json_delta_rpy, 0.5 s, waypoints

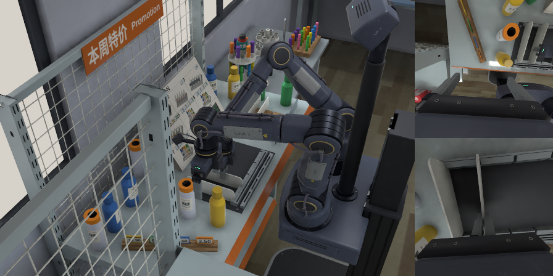R 406 72 49, 0 0 -100, 0 -100 0, 3. L 335 347 291, 0 0 -100, 0 -100 0, 110. Base. Camera -113 1234 1278, 35 -69 -64, -90 -43 -2

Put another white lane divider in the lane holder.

{"right": {"position": {"x": 0.2, "y": 0.2, "z": -1.2}, "rotation": {"roll": 0.1, "pitch": -0.1, "yaw": -0.1}, "grip": 0.26}, "left": {"position": {"x": 0.1, "y": 0.1, "z": -0.1}, "rotation": {"roll": 0.1, "pitch": 0.0, "yaw": 0.0}}, "base": {"forward": 0.0, "left": 0.1, "turn_left": 0.0}}
